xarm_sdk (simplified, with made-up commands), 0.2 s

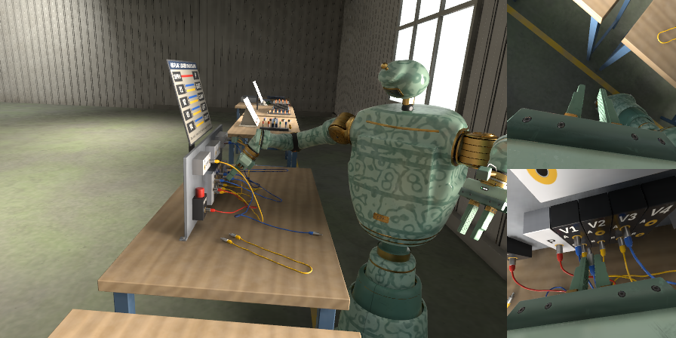R 385 -565 991, 43 -43 -79, -71 -70 -1, 12. L 386 332 1069, 38 -15 -91, -38 -93 0, 25. Base. Camera 1324 545 1429, -67 -69 -27, -72 69 4
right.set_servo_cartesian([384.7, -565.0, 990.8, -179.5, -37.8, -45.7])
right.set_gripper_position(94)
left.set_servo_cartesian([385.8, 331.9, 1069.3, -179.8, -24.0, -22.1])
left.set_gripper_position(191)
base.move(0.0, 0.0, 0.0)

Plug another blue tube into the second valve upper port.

right.set_servo_cartesian([382.4, -575.2, 989.5, -179.0, -37.1, -46.9])
right.set_gripper_position(0)
base.move(0.0, 0.1, 0.0)
